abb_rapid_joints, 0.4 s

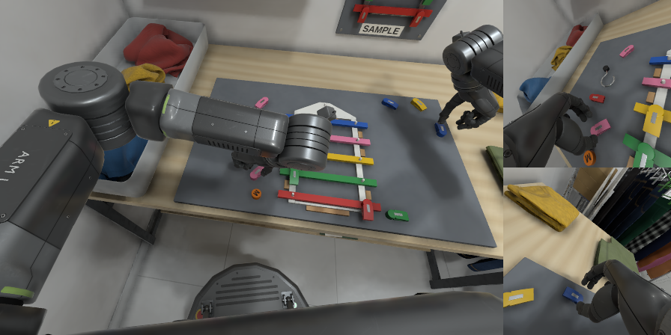R joints 87 63 -90 68 56 -98 116, 479 -604 61, 0 -1 -100, -35 -94 1, 31, tips 15 24 125, 24 70 126, 6 70 126, -10 40 66, -21 39 59. L joints 90 -3 -98 102 62 -114 144, 385 -51 61, 0 0 -100, -75 -66 0, 32, tips 14 -23 125, 23 -71 125, 6 -70 126, -10 -40 66, -22 -39 59. Torso joints 248. Base. Head -5 54. Camera 104 -10 521, 51 -5 -86, -9 -100 0
T_ROB_R: MoveAbsJ [86.5,62.7,-90.2,68.0,55.6,-98.2,115.7], vmax, fine, tool0;
T_ROB_R: g_MoveTo 31.4;
T_ROB_R: Set_thumb [14.9,23.9,124.8];
T_ROB_R: Set_index [23.9,70.1,125.7];
T_ROB_R: Set_middle [6.5,70.4,125.6];
T_ROB_R: Set_ring [-9.7,40.0,65.8];
T_ROB_R: Set_little [-21.5,39.5,59.1];
T_ROB_L: MoveAbsJ [89.6,-2.7,-98.0,102.4,62.4,-114.2,143.8], vmax, fine, tool0;
T_ROB_L: g_MoveTo 32.3;
T_ROB_L: Set_thumb [14.3,-23.2,124.9];
T_ROB_L: Set_index [23.4,-70.7,125.4];
T_ROB_L: Set_middle [6.1,-70.3,125.7];
T_ROB_L: Set_ring [-9.9,-40.0,66.0];
T_ROB_L: Set_little [-21.6,-38.6,59.4];
Set_torso [247.7];
Set_base [0.0,0.0,0.0];
Set_head [-5.4,54.2];

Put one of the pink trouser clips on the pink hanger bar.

T_ROB_R: MoveAbsJ [86.6,62.7,-90.2,68.1,55.6,-98.3,115.8], vmax, fine, tool0;
T_ROB_R: g_MoveTo 31.3;
T_ROB_R: Set_thumb [14.9,24.7,124.8];
T_ROB_R: Set_middle [6.5,70.9,125.5];
T_ROB_R: Set_ring [-9.7,39.9,65.8];
T_ROB_R: Set_little [-21.3,39.4,58.4];
T_ROB_L: MoveAbsJ [89.6,-2.3,-98.1,102.7,62.3,-114.2,143.8], vmax, fine, tool0;
T_ROB_L: g_MoveTo 31.8;
T_ROB_L: Set_thumb [14.4,-23.2,124.9];
T_ROB_L: Set_index [23.4,-70.9,125.7];
T_ROB_L: Set_ring [-9.9,-40.1,65.8];
T_ROB_L: Set_little [-21.4,-39.1,59.3];
Set_base [0.0,-0.2,0.0];
Set_head [-5.3,54.1];
